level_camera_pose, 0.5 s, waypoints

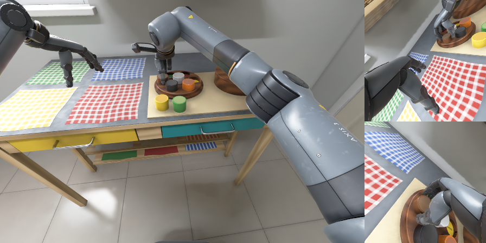R -82 313 582, 0 100 0, -13 0 99, 54, tips 17 12 124, 27 82 125, 6 82 125, -13 41 62. L -332 245 469, 0 100 0, -42 0 -91, 96, tips 17 13 122, 29 -106 123, 6 -107 125, -18 -107 121. Base. Head 0 45. Camera 1151, 0 71 71, 100 0 0
R479578395500600500487500599054t500500500i500500500m500500500r500500500 L417561367500600500458500409096t500500500i500500500m500500500r500500500 B500500500 E500500

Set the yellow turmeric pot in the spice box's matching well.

R479575395500600500488500599058t500498500i500502500m500503500r500499503 L417562367
